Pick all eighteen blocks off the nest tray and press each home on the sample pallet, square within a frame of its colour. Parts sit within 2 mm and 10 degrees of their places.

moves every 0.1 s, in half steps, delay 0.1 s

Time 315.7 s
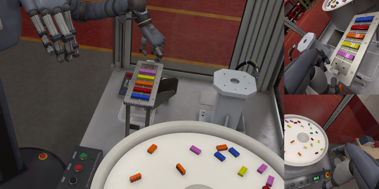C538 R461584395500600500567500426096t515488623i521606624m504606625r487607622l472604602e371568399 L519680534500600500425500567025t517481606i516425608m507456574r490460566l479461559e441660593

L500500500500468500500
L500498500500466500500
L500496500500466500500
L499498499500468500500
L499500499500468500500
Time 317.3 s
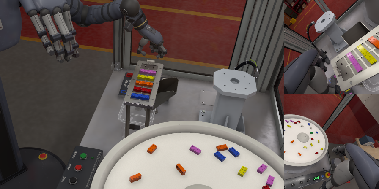C538 R461583395500600500567500426096t515488623i521606624m504606625r487607622l472604602e371568399 L519677534494600507402493519025t517481606i516425608m507456574r490460566l479461559e446662588

L500470497528500523500
L500470494533500514500e574420505
L498476496534500501500e562408512
L498484496533498490500e549406514
L497492495530498481500e540414509
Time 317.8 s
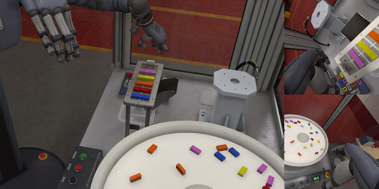C538 R461584395500600500567500426096t515488623i521606624m504606625r487607622l472604602e371568399 L518670534484593534403478514025t517481606i516425608m507456574r490460566l479461559e464644589

L498494493529500477500e537426498
L500500494527500476500
L501504496526500475500
L500508497526500480500
L500510497523500486500
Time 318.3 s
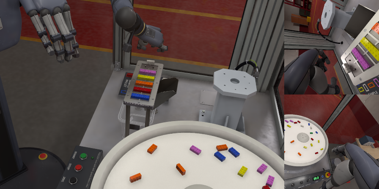C538 R461584395500600500567500426096t515488623i521606624m504606625r487607622l472604602e371568399 L519670534502582557401496510025t517481606i516425608m507456574r490460566l479461559e474625588

L500520497514500494500
L499532499
L499524501
L499510501500500500500
hold
